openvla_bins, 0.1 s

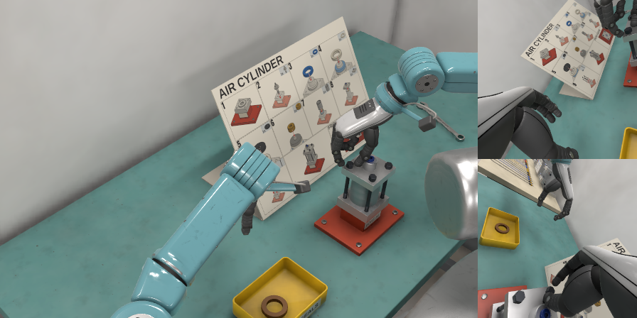R 218 3 1261, 0 75 67, -100 2 -2, 7, tips 17 32 123, 15 64 125, 6 44 73. L 2 96 1154, -1 75 66, 26 64 -72, 57, tips 15 -10 124, 21 -83 126, 4 -83 125. Base. Camera 1005, 0 -75 -66

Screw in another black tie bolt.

128 128 128 128 96 100 26 128 127 128 128 128 128 128 128 128 128 128 128 128 128 128 154 128 128 128 128 128 128 128 128 128 128 128 128
